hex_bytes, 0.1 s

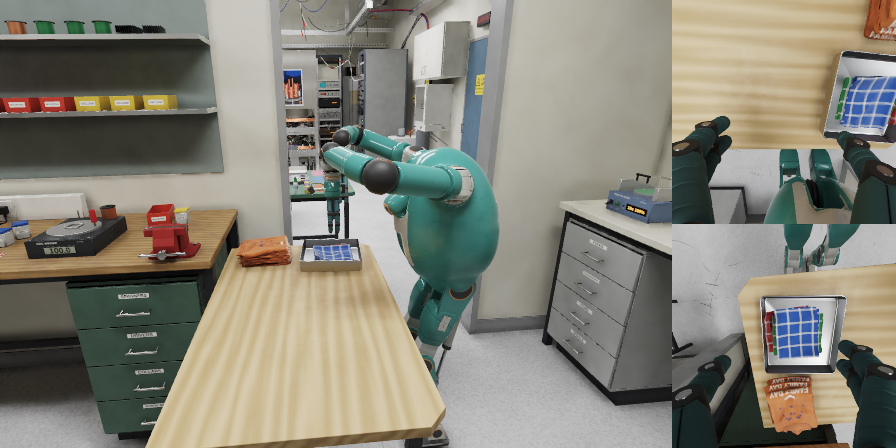R 18 398 1554, -1 100 0, 6 0 -100, 118, tips 0 -68 146, 12 67 147, -12 67 147. L -16 413 1249, 1 100 1, -5 -1 100, 117, tips 0 68 146, 12 -66 147, -12 -67 147. Base. Camera 668, -1 32 95, 100 2 0

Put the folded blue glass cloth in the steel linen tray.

7FD7F67F27F180E7FF0428007F180080080D7FF80080D7FF7EE7C47F28008008000288008148008007EE8008007EC800800800800
